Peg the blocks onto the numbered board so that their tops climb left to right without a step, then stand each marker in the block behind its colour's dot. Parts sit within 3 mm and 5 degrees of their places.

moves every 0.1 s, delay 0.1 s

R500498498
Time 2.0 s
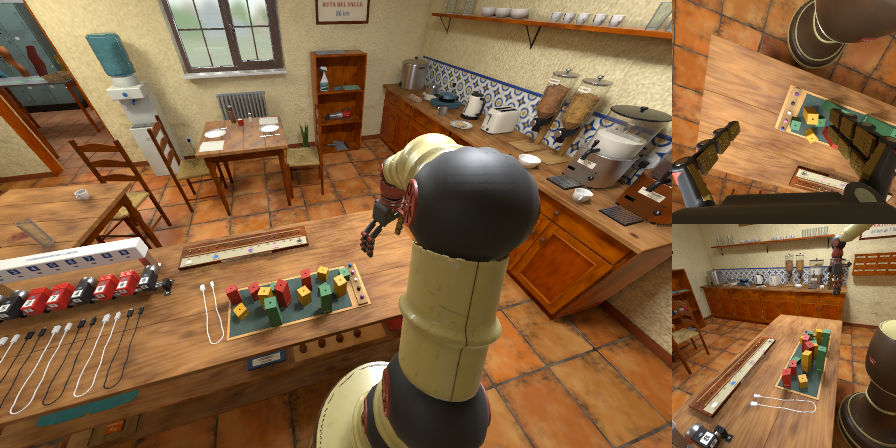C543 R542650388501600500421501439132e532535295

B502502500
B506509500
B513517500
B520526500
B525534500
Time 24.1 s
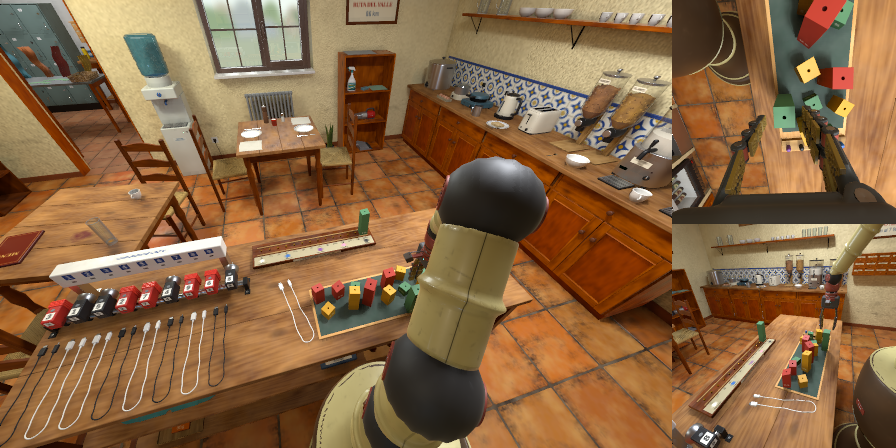C543 R578689374500600499479501598058e547544308

R500520498
R499517498
R499512498
R500507499
hold
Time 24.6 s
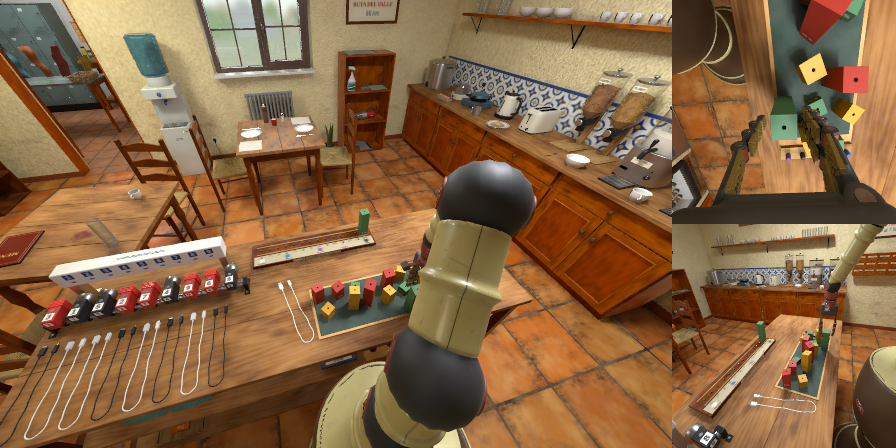C543 R578698373501600500478500598058e549548313

hold
hold
R500498498500500500460
R500498498500500500460
R500499499500500500460
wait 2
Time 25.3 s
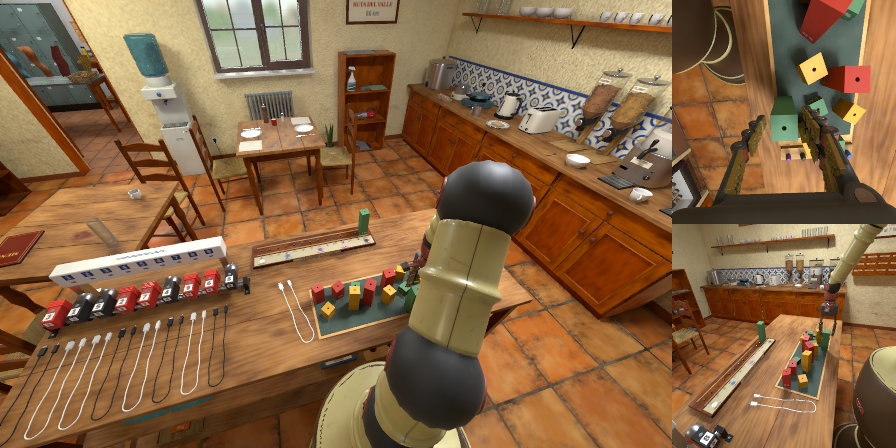C543 R578699373501600500478500598058e550548314

hold
hold
R500498498500500500460
R500498498500500500460
R500498499500500500460
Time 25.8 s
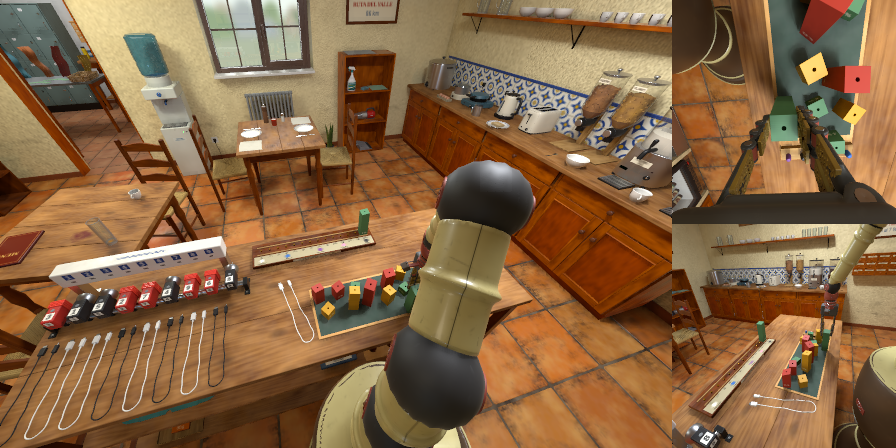C543 R578699373501600500478501598040e550548314

hold
hold
hold
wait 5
R500492499
R499483499
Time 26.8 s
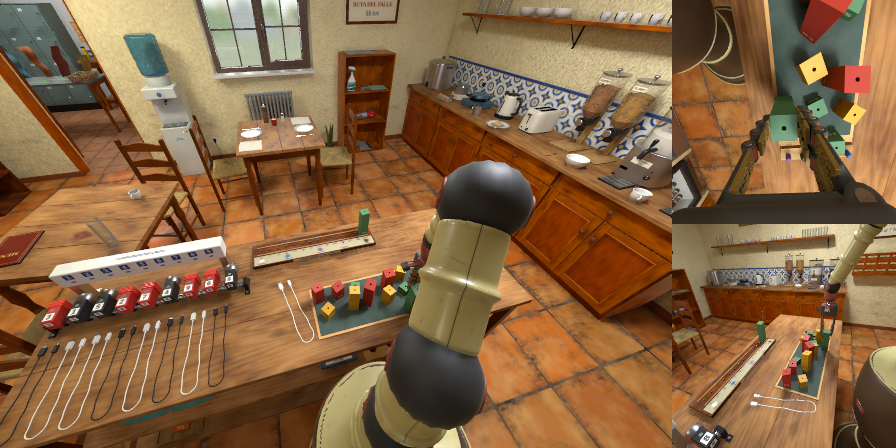C543 R578699373501600499478501598039e550549314

R498468500
R495456502
R483449511
R469449522
R453452535
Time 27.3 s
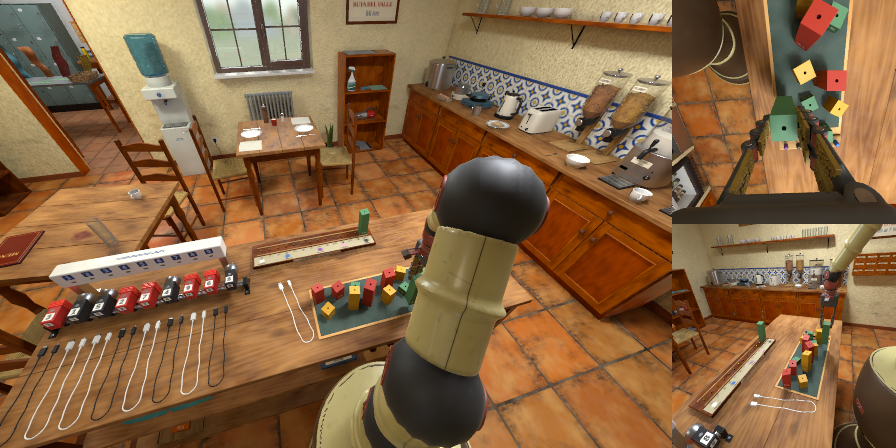C543 R574682376501600500478500598039e544542305

R443457544
R440466549500499501500
R443476552
R449487555
R455495559
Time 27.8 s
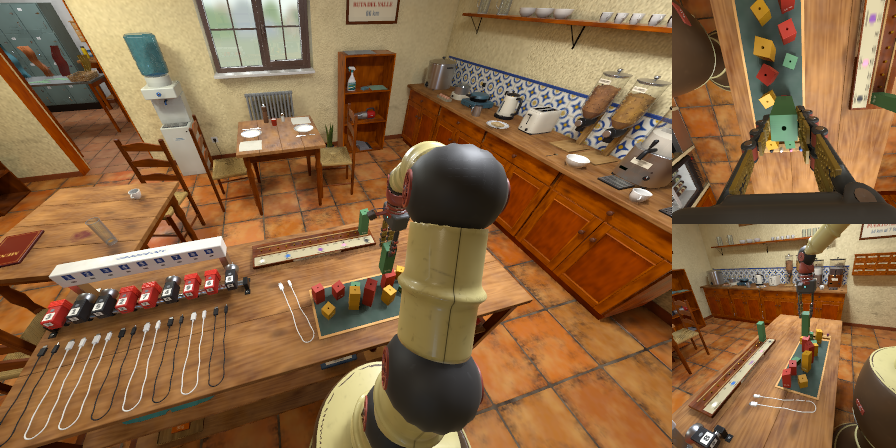C543 R547662399502600499477502597039e535541310

R463503563501499501500
R469510566
R477520568
R483529569
R490533565502499500500
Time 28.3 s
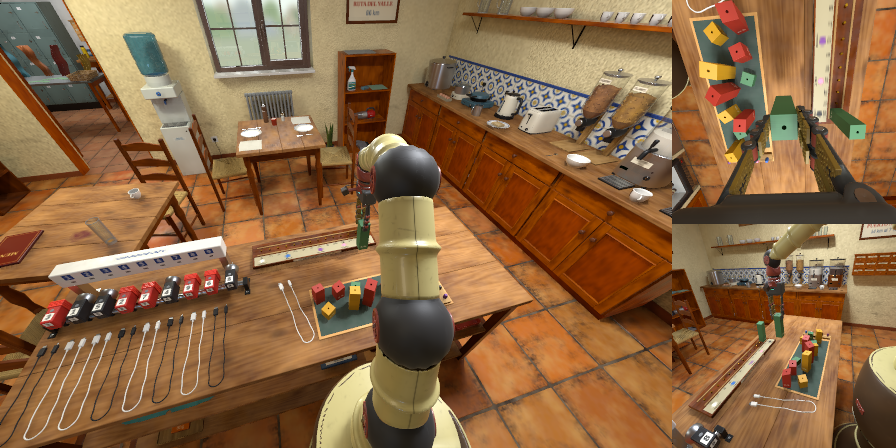C543 R529666433501600498477502597039e530556338

R495532560502499500500
R497530555
R499526549
R500523544
R500517533502499500500
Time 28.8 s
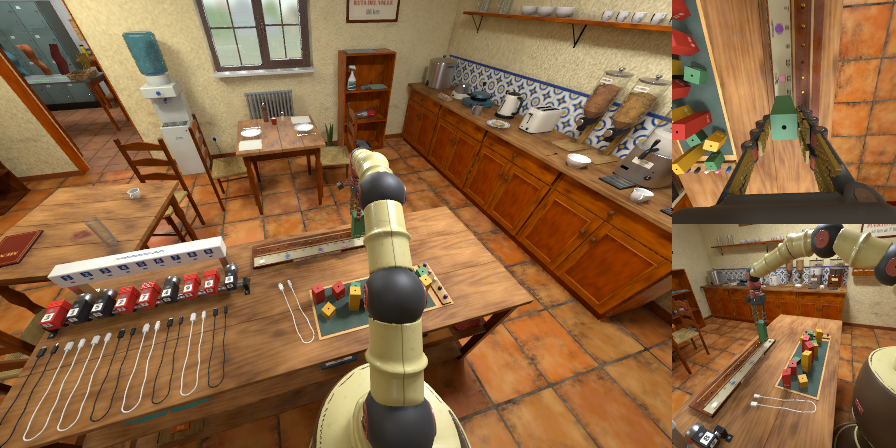C543 R527683464501600498476502597039e528585364

R500512520
R500504509
hold
hold
hold
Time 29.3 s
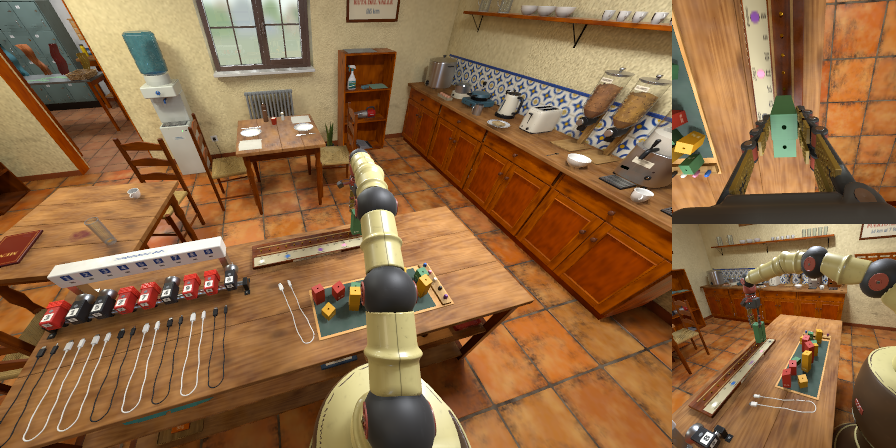C543 R527689475501600499475501597039e528599371

hold
hold
R501499499501500500500
R503499499
R503500498501500499500
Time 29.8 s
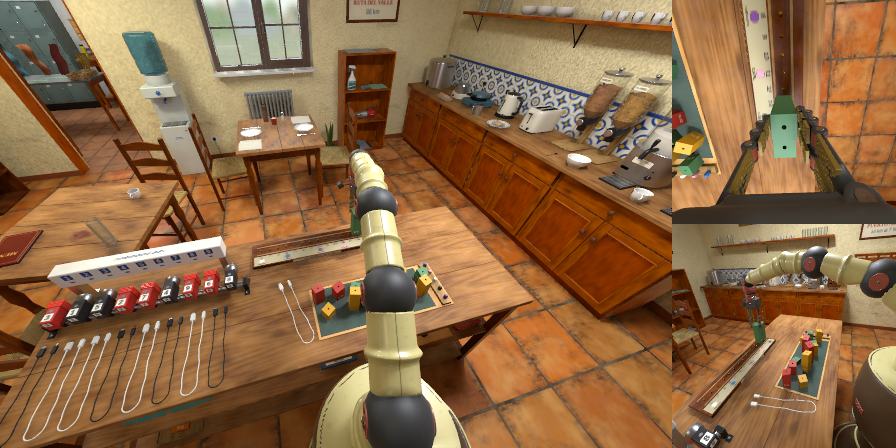C543 R527689475501600500475501597039e528599371

R502500498
R500501498
R500501498501500500500
R500502498
R500502498
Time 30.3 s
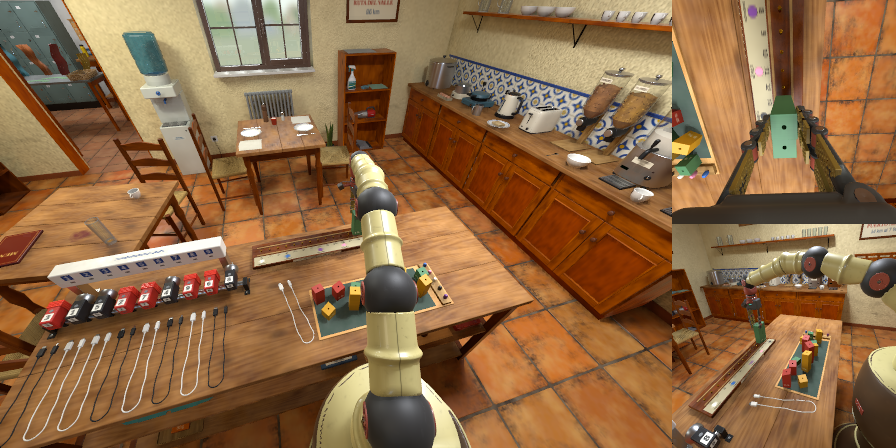C543 R528691475502600501475500597039e528599371

R500503498
R500504498
R500503498
hold
R500500498
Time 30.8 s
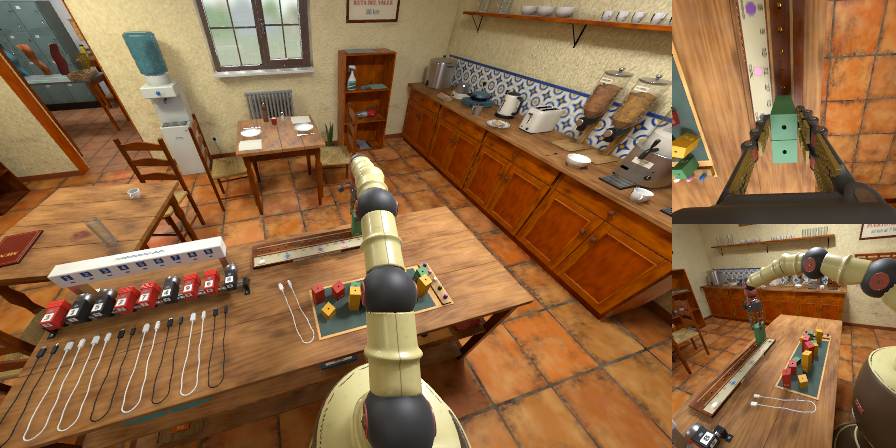C543 R528693476502600501475499597039e528600372

hold
hold
R499501498500500500519
hold
hold
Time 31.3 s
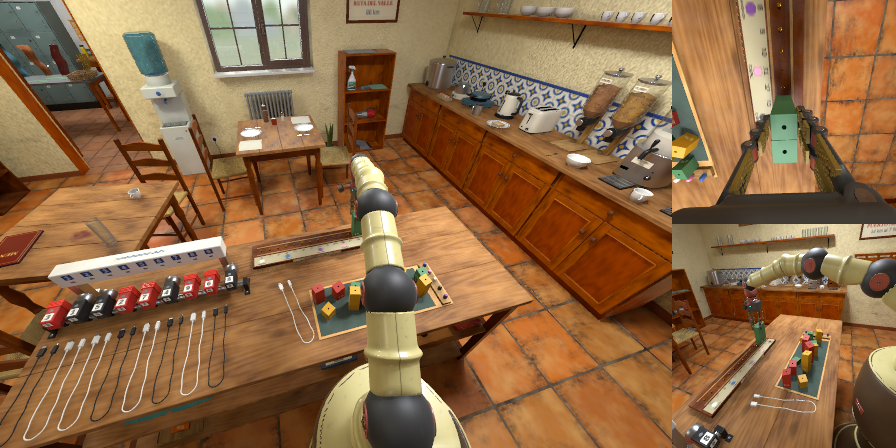C543 R528693476502600501475499597039e528600372

hold
R500498498
hold
hold
hold
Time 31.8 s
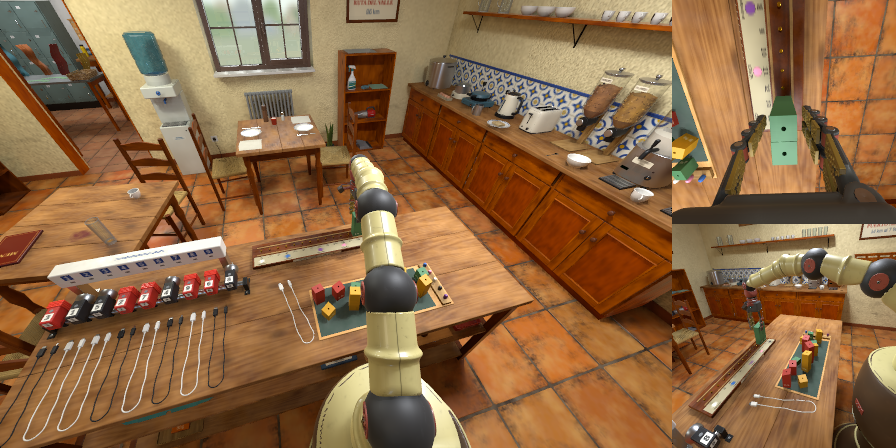C543 R528694476502600501475500597058e529600372

R500497498
R500494498
R500489498
R500484498
R500481497500499500500
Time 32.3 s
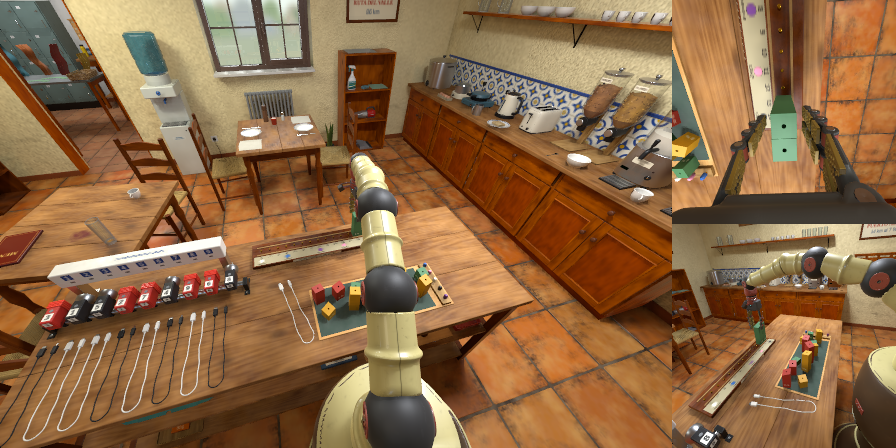C543 R528692476502600501475499597059e529599372

R500480496500497500500
R500480491500491500500
R501479483500482500500
R502479474500472500500
R503479467500463500500
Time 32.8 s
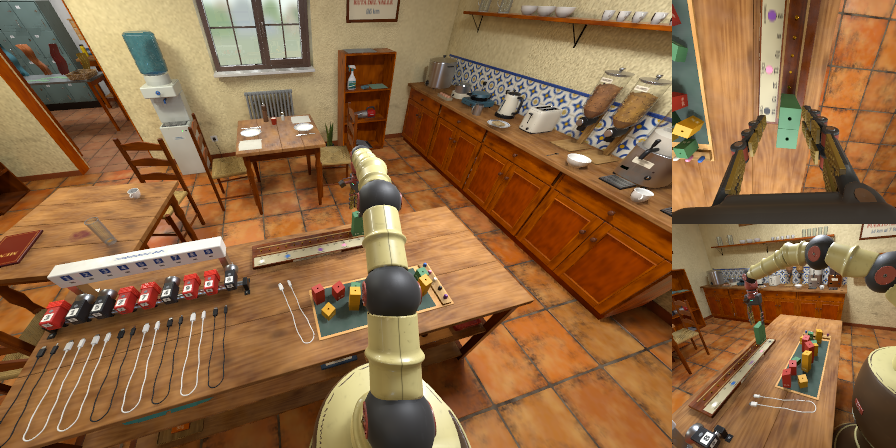C543 R528682471501600501456499590059e529591368

R503482463500459500500
R503486462499457500500
R503491463499457500500
R503495464499457500500
R503497463499457500500
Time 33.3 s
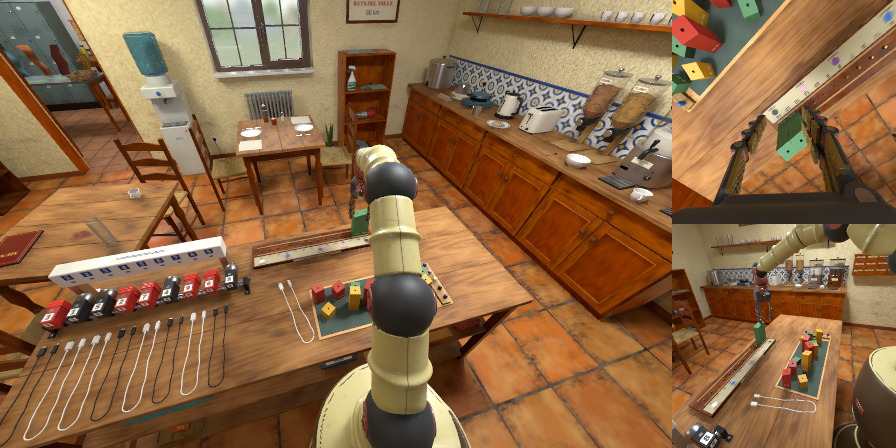C543 R530675453500600502406499534058e530571354

R503497462499456500500
R503497462499456500500
R503497462499457500500
R503498463499457499500
R503498463500457499500
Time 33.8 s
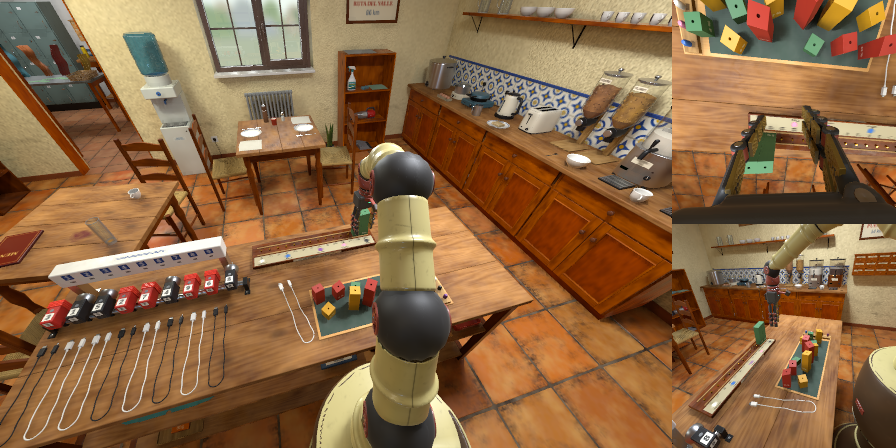C543 R531675433499600501411500455058e531559340

R502498463500456500500
R503498462499456500500
R503500463499457500500
R503503463499457500500
R503506463500457500500
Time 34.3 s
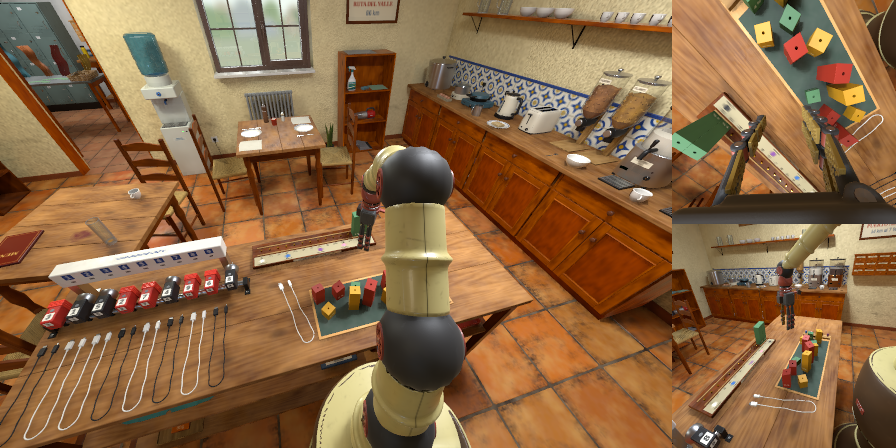C543 R533676414499600500472500404058e531550327

R503508463500457500500
R503510462500456500500
R503512462500456500500
R503512463500457499500
R503512464500458499500
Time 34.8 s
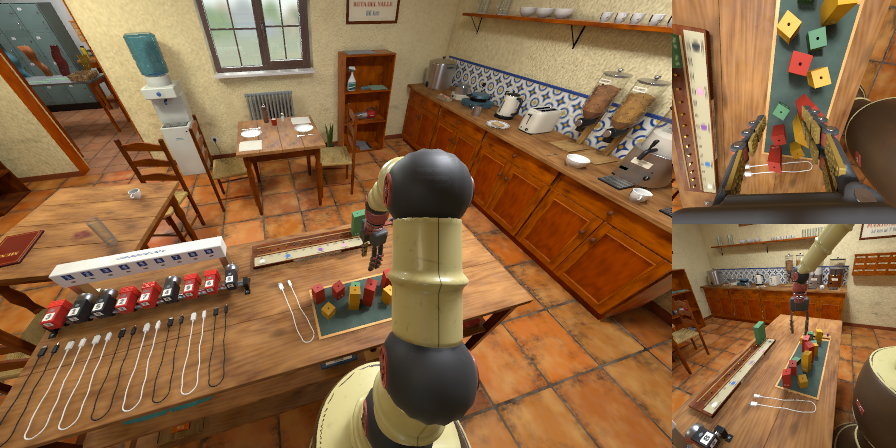C543 R534682395499600500550501414058e532545316

R502510467499462500500
R502508471499467500500
R502505479500475500500
R501503486500485500500
R500501493500493500500
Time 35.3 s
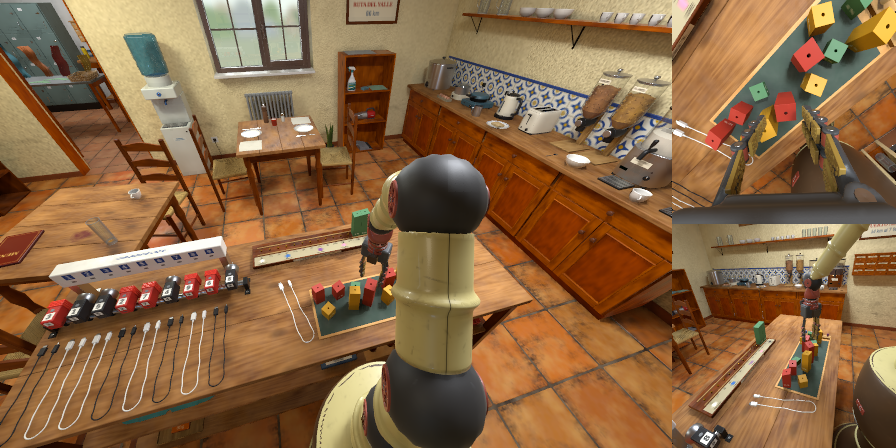C543 R536687381500600500590500457058e532543309

hold
R500498498
hold
hold
R500501498500500500489
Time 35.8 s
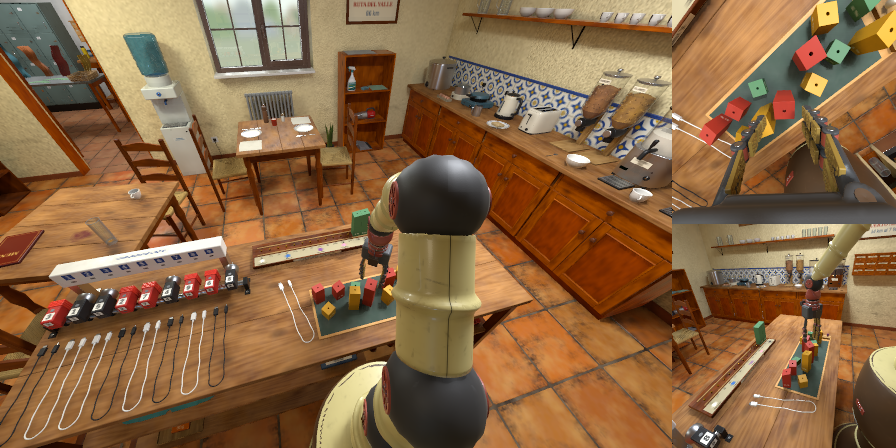C543 R536688380500600500592500461058e532543308

R500504499
R500509499
R500513498
R500517498
R500518499
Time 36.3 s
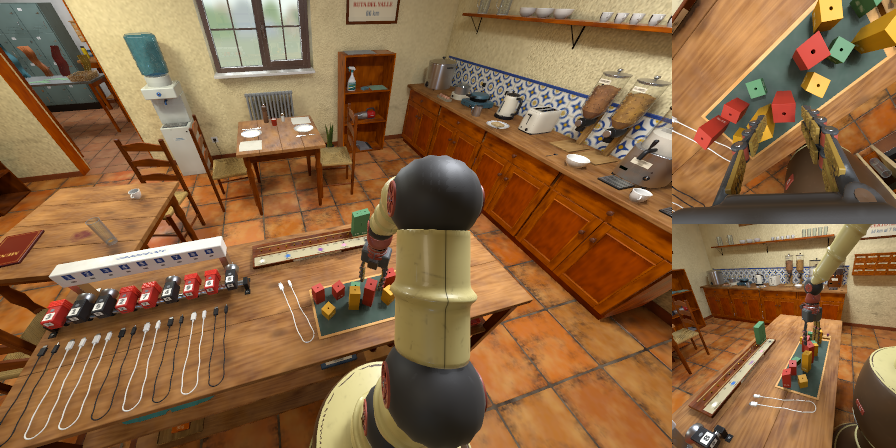C543 R536693380500600500592500461055e532545311

R500516498
R500513498
R500508499
R500504499
R500501498
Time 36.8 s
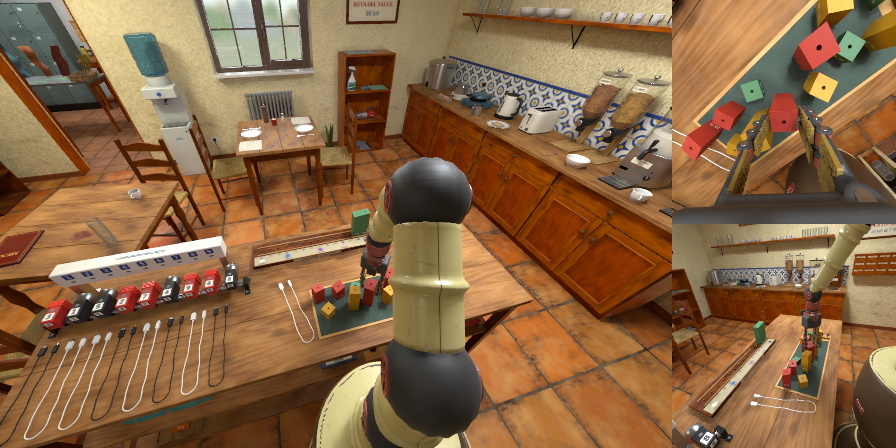C543 R536701380500600500592500461048e532549316

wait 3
R500498499500500500460
R500498499500500500460
R500499499500500500460
hold
hold
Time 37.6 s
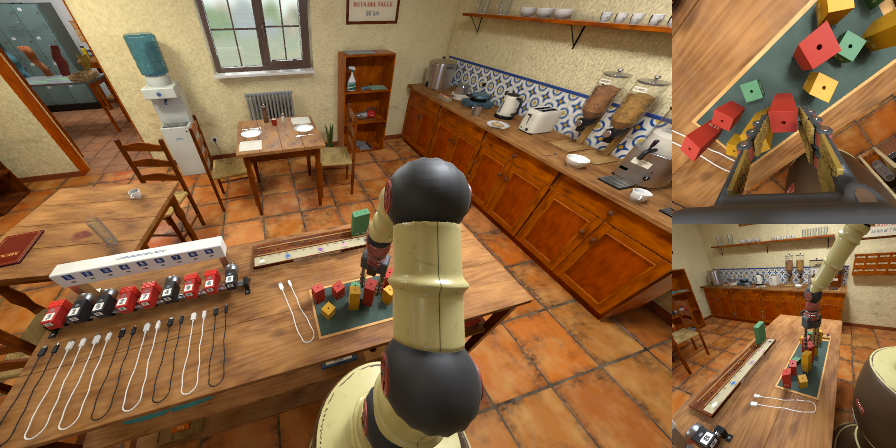C543 R536701380500600500592500461047e532549317

R500498499500500500460
R500498499500500500460
hold
hold
hold
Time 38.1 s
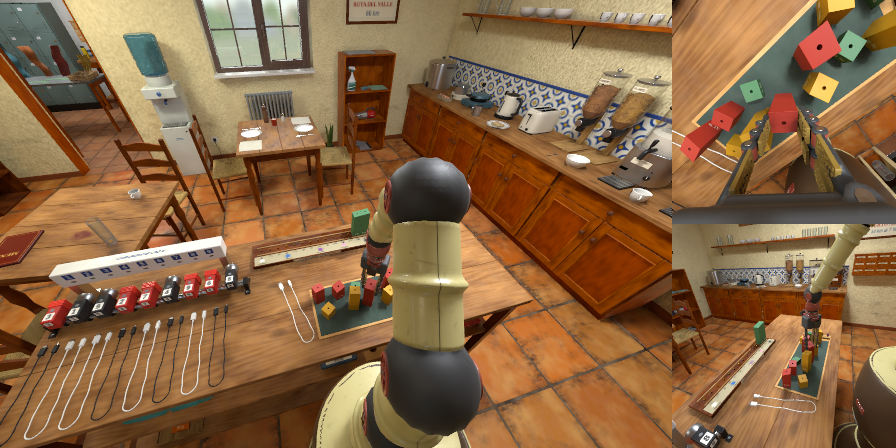C543 R536701380500600500592500461039e533549317

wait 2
R500495498
R500492498
R499486498
R499481499
R500477499
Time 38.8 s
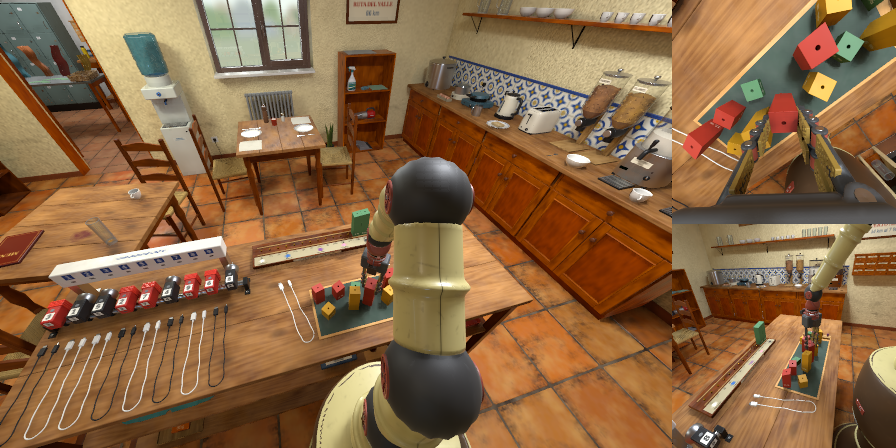C543 R536699380500600500592500461039e532548315

R500477499
R498480502500501500500
R494482509500503500500
R487487523500507500500
R479491536500511500500
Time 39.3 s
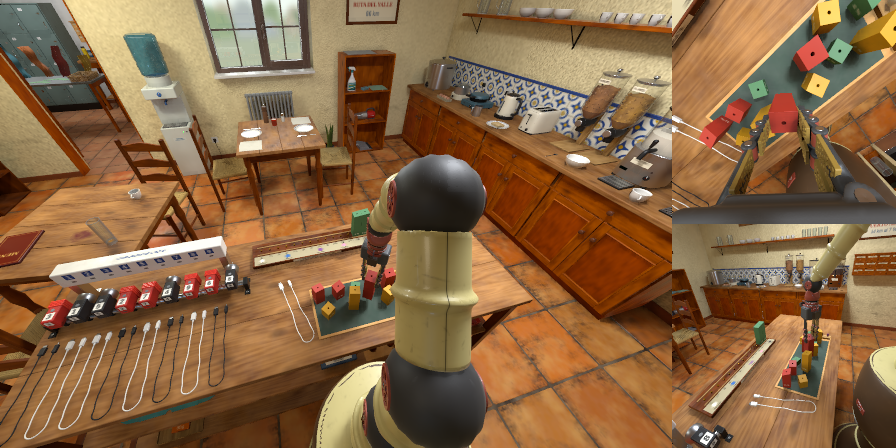C543 R535688382500600500591500459039e532544310

R473495549500515500500
R471497558501517500500
R473499562501518500500
R476498563501519501500
R481497563502519501500
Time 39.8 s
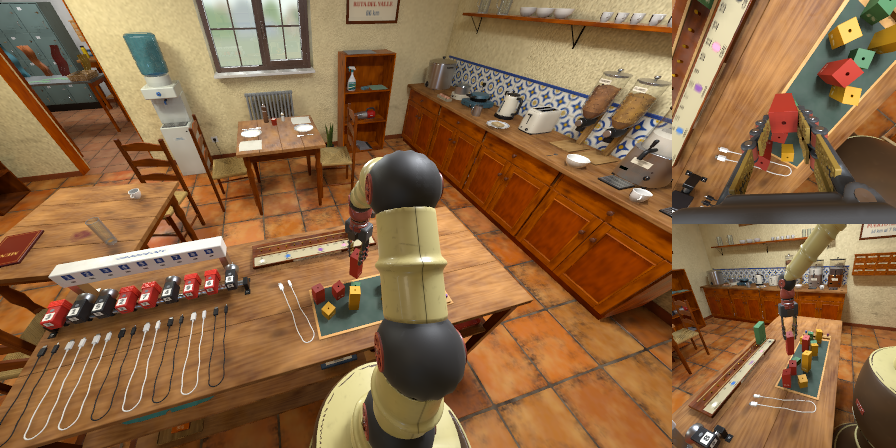C543 R522687409501600499576498435039e527552328

R486498564502518500500
R491499566502518500500
R495502568502519500500
R500504566502518501500
R503506563502517501500
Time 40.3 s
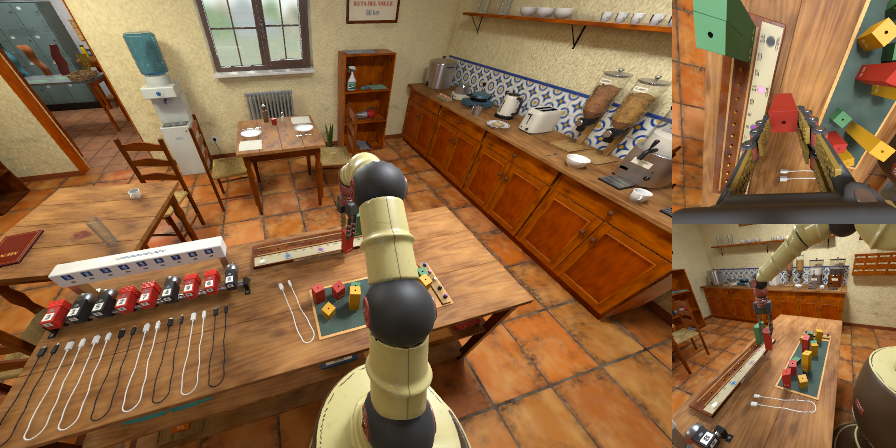C543 R515687444501600499550498413039e523570352

R505506555502515500500
R505506545502512500500
R504503529502508500500
R503500515502505500500
R502497505
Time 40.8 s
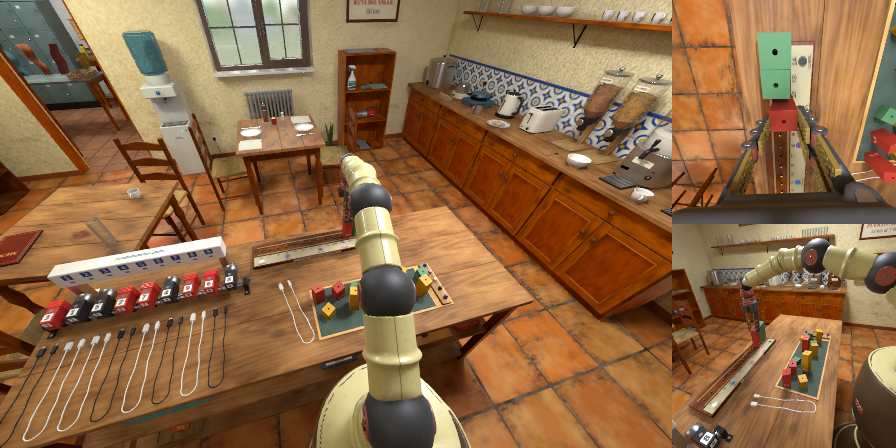C543 R517691470500600499527499404039e524595368

R502497500
hold
hold
hold
hold
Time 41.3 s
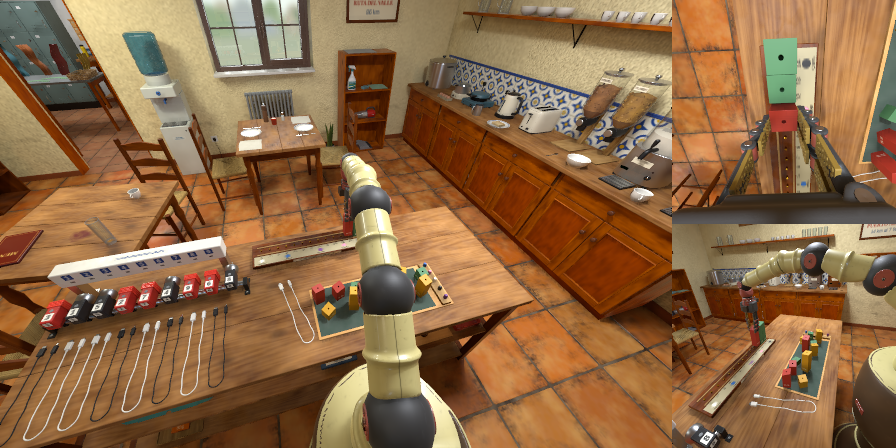C543 R517691473500600500525500403039e524597370

R501499499501501499500
R502500499
R502500498501500499500
R502499498
R501499498501500500500
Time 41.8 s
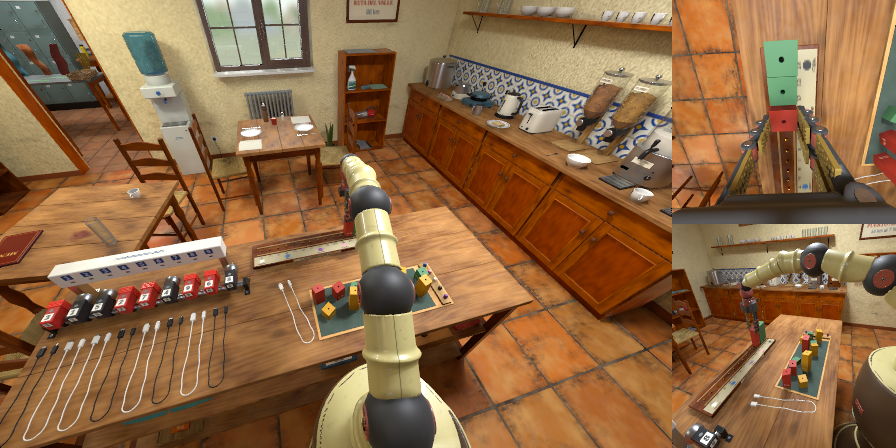C543 R518692473501600501524501403039e524597370

R500500498
R500502498
R500503498
R500506498
R500508498
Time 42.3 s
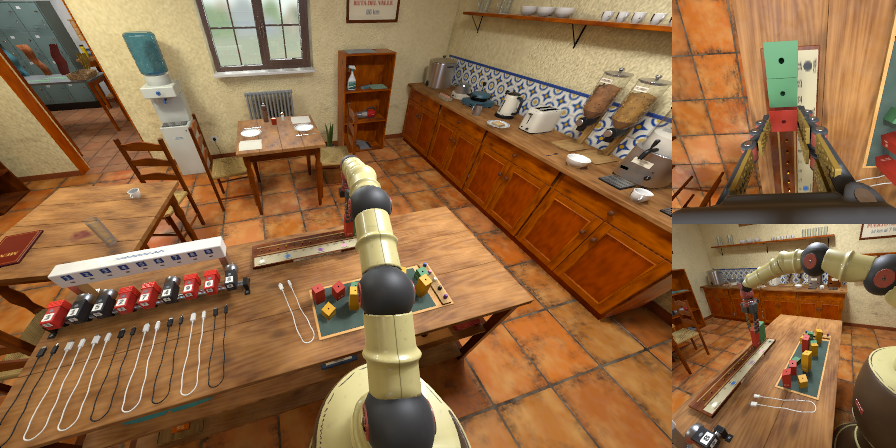C543 R518693473501600502524502403039e524597370

R500510498
hold
hold
R500510497
hold
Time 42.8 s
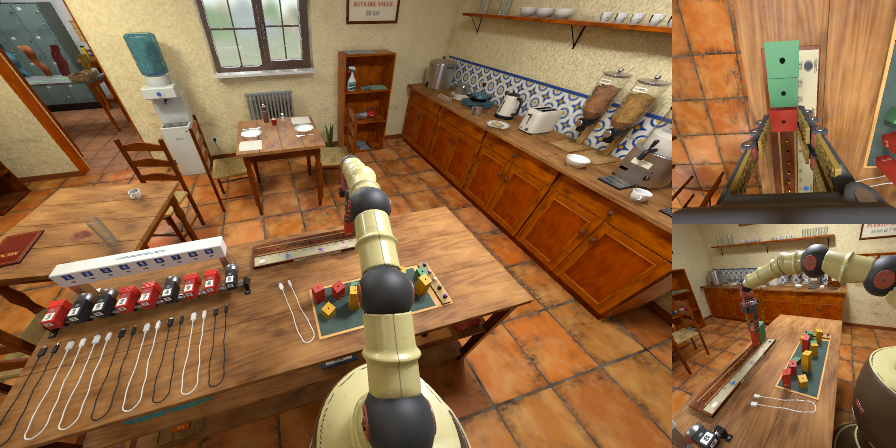C543 R518693475501600502524502403039e524598372

hold
R500505496
R500500496
R500496497
R500494497
R500493496
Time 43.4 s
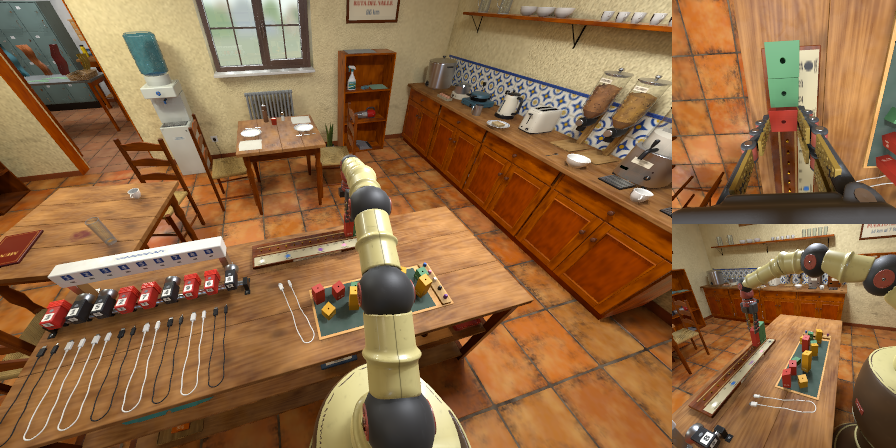C543 R518693474501600502524502403039e524597370

hold
hold
R500498498
hold
hold
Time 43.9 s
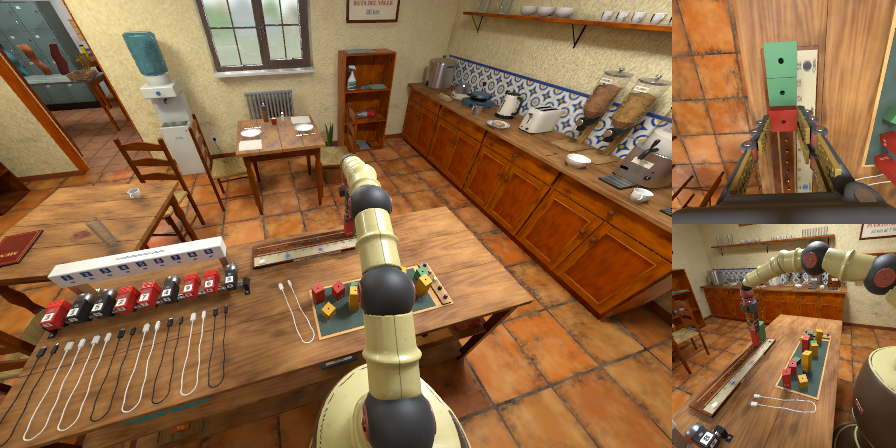C543 R518692473501600502524501403039e524596370

hold
R501498498
hold
hold
R500499498
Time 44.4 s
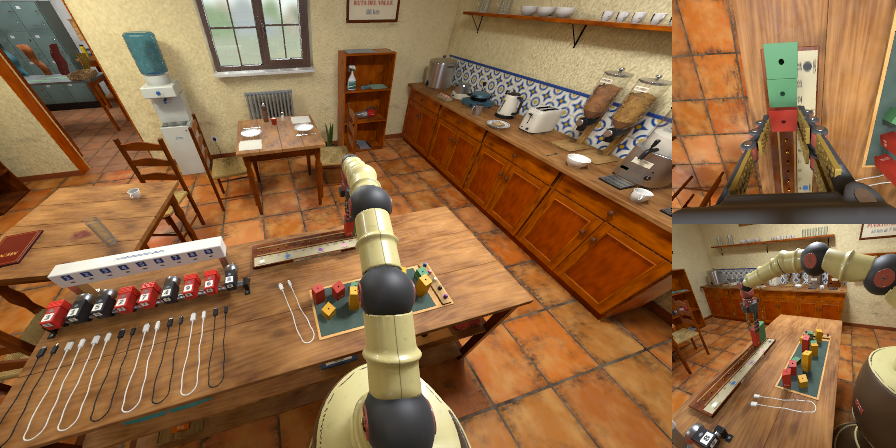C543 R518692473501600502524501403039e524596370

R500501497
R500502497
R499503498
R500504498
R500506498
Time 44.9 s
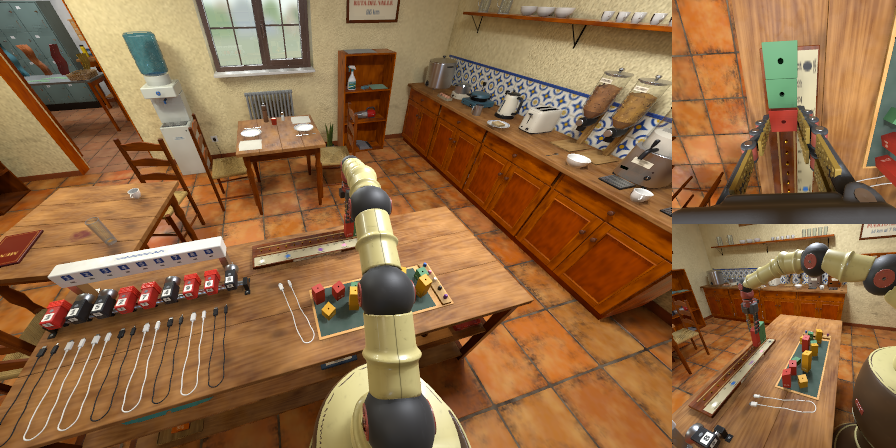C543 R518694473501600502524501403039e524597370

R500502498
R500500498
hold
hold
R500500498500500500519
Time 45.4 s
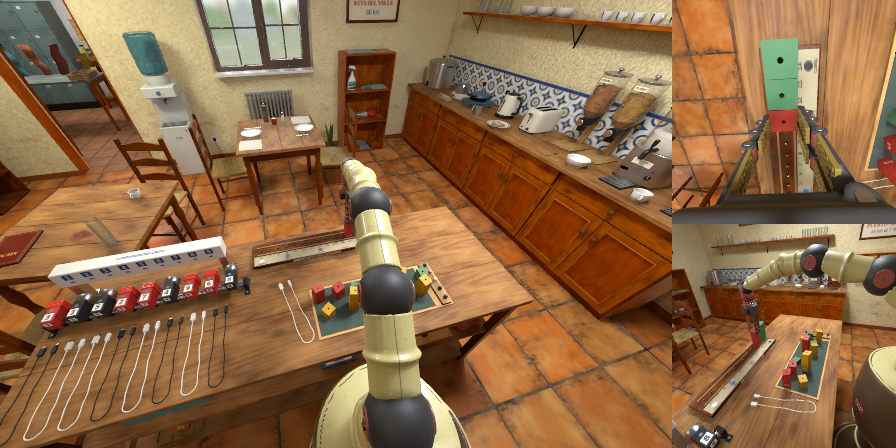C543 R518696473501600502524501403039e524598371

hold
hold
hold
hold
hold
hold
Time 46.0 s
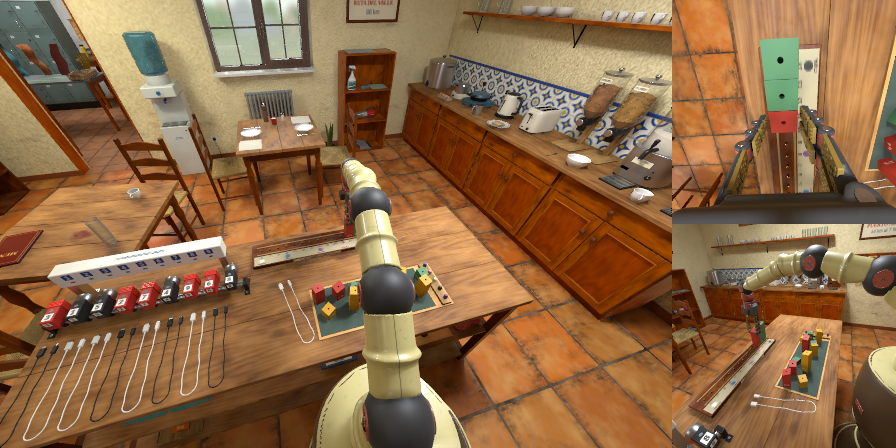C543 R518697473501600501524501403056e524598370

hold
R500495499
R499491499
R500484497
R500475496501501500500
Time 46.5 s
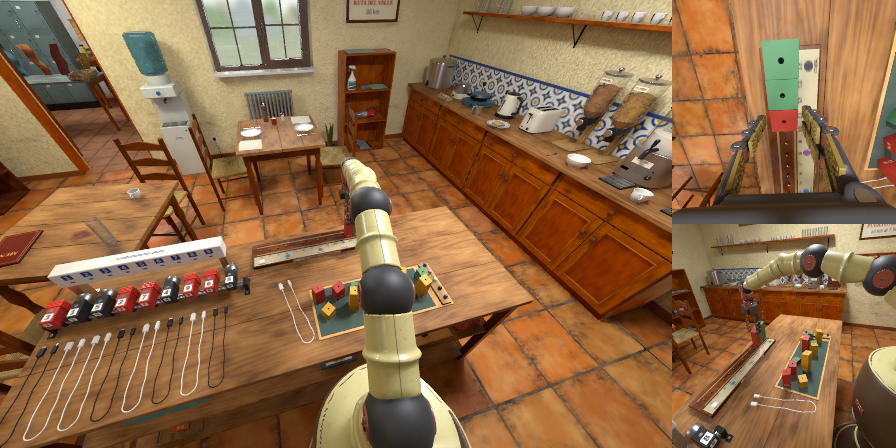C543 R518695473501600502524501403058e524598370

R500468488501506500500
R501467474500513500500
R501472459499520500500
R502479448499527500500
R502486440499532500500
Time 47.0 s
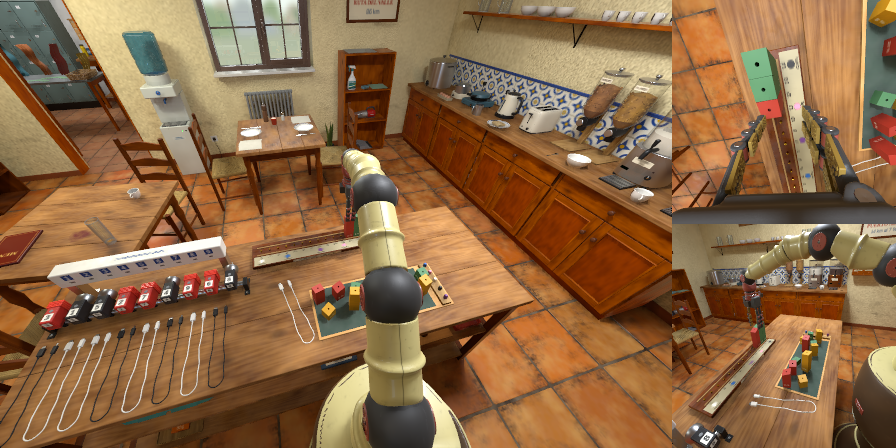C543 R519682463501600502507502400058e524581360

R502491434499536500500
R502495429499538500500
R503498427498539500500
R503500427498540501500
R503506427498540501500
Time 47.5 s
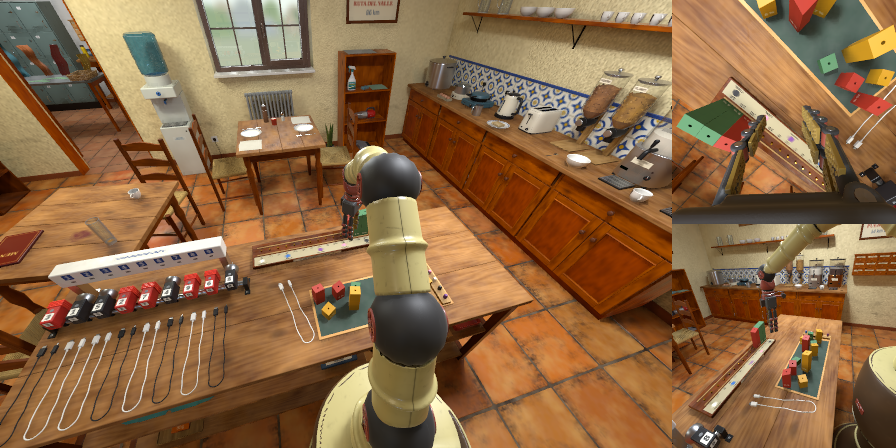C543 R520678429502600502444503417059e525557336

R503511427498539500500
R502516429498538500500
R502519433499536500500
R502519441499532501500
R501515453499525501500
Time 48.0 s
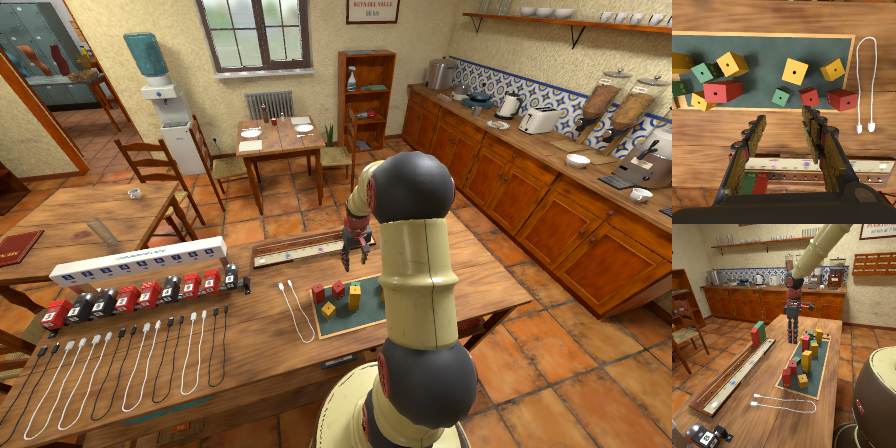C543 R521685392501600501403501475058e526546314

R501509470499516500500
R500504484499508500500
R500501494499503500500
hold
hold
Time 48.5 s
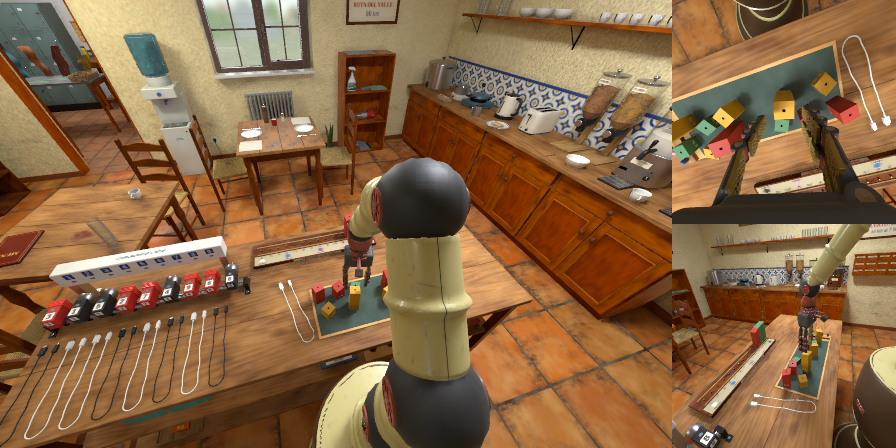C543 R521691378501600501400501502058e527544308

hold
R500504498
R500510498
R500517499499500500500
R500520500
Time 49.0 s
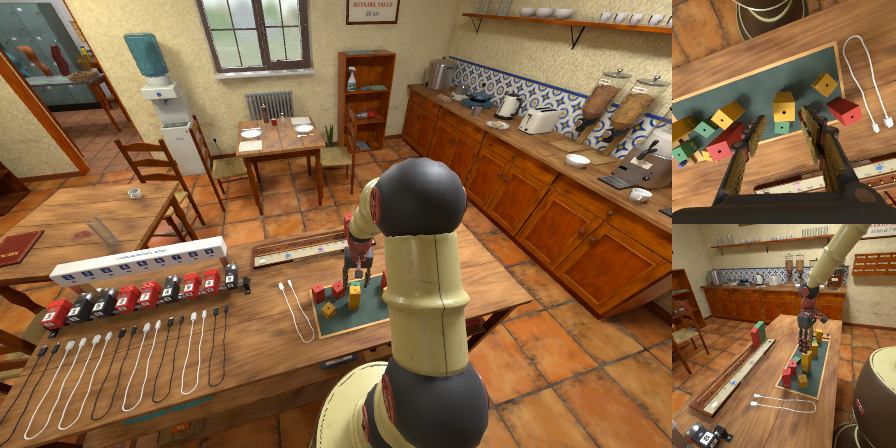C543 R521693378501600500400501502058e527545310

R500520499
R500517498
R500511498
R500506498
R500502499
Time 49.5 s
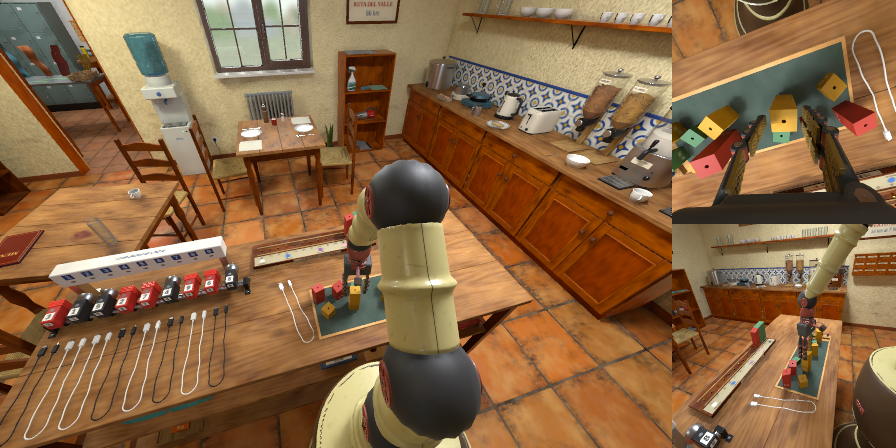C543 R521703378501600499400501502059e526550317

hold
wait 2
R500498499500500500460
R500498499500500500460
R500498499500500500460
hold
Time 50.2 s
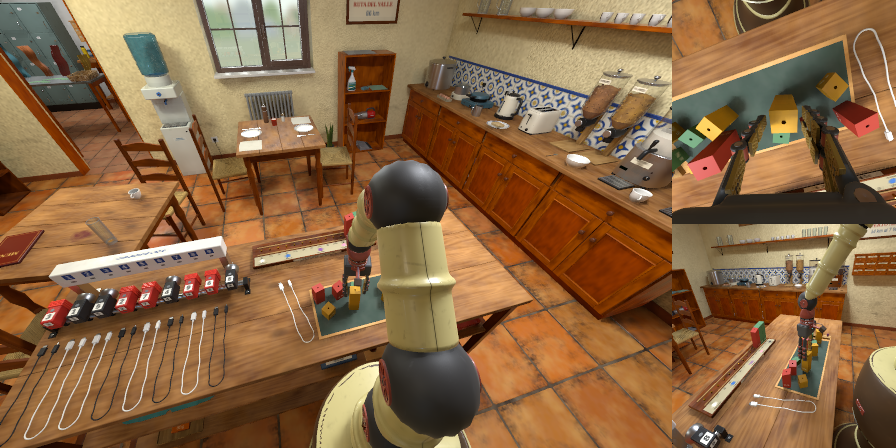C543 R521704378501600499400501502056e526550317

R500499498501500500460
R500499498501500500460
R500499498500500500490
R500499499500500500490
R500499499500500500490
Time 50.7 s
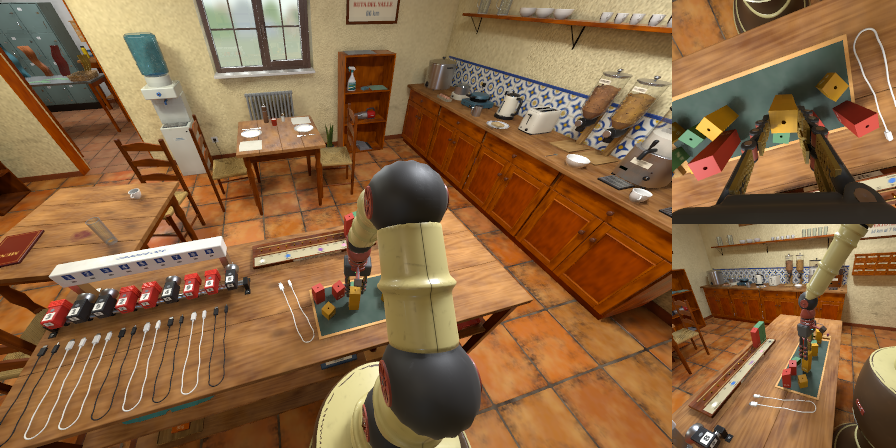C543 R521704378501600500400501502039e526550317

hold
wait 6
R500493499
R500486499
R500472499
R500461499
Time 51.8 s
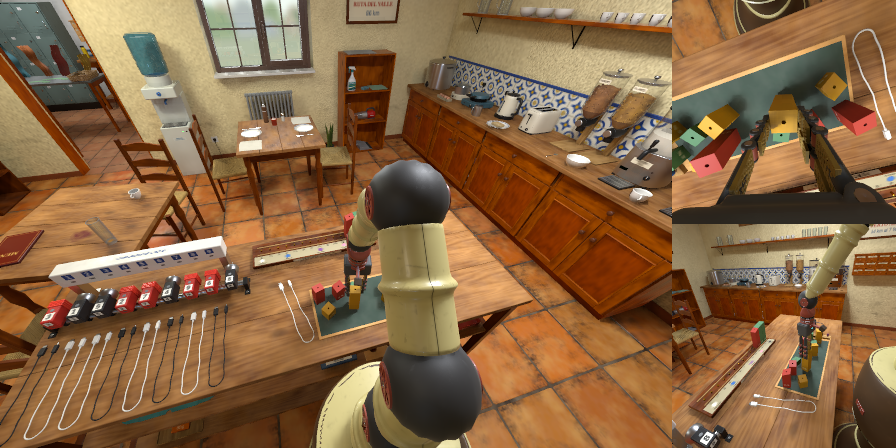C543 R521702378501600500400501502039e526549315

R499454501500499500500
R497454505499496500500
R490458519499489500500
R483463533500481500500
R477472549500472500500
